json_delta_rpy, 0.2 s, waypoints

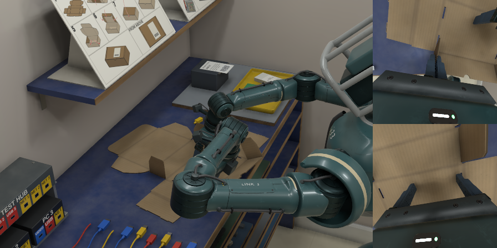R 554 29 837, 29 2 -96, 6 -100 0, 100. L 413 181 887, 36 2 -93, 4 -100 0, 3. Base. Camera -374 1181 1851, 56 -64 -52, -77 -64 -4

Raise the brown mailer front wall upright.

{"right": {"position": {"x": -1.1, "y": -0.4, "z": -18.4}, "rotation": {"roll": 0.2, "pitch": 1.2, "yaw": 1.0}}, "left": {"position": {"x": 24.1, "y": -0.2, "z": -0.6}, "rotation": {"roll": -0.3, "pitch": -5.5, "yaw": 0.5}, "grip": 0.04}, "base": {"forward": 0.1, "left": -0.2, "turn_left": 0.0}}
